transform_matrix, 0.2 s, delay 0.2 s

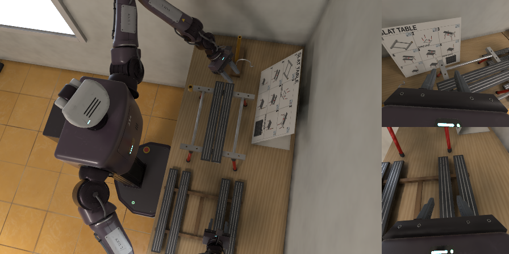R 499 -221 69, 1 69 -72, 100 0 1, 56. L 452 400 318, 65 -28 -70, -39 -92 1, 45. Base. Camera 472 -256 1541, -12 30 -95, 98 20 -6
right matrix: -0.001 1.000 0.008 0.499 0.723 -0.005 0.690 -0.221 0.690 0.006 -0.723 0.069; gripper: 0.056
left matrix: 0.652 -0.387 0.653 0.452 -0.269 -0.922 -0.278 0.400 0.709 0.005 -0.705 0.318; gripper: 0.045
base: 0.000 0.000 0.000

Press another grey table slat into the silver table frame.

right matrix: 0.004 1.000 0.001 0.500 0.728 -0.003 0.686 -0.205 0.686 -0.002 -0.728 0.037; gripper: 0.016
left matrix: 0.652 -0.387 0.652 0.453 -0.270 -0.922 -0.278 0.400 0.709 0.005 -0.706 0.318
